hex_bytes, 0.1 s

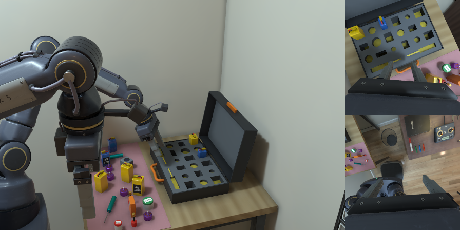R -139 414 505, 0 100 0, 12 0 -99, 110. L -45 753 1139, 41 91 -7, -18 1 -98, 50. Base. Camera 1669, 0 47 88, 100 0 0

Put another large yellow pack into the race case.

8008008008008008000006FC8C57A07AC7C98DA8B3800800800
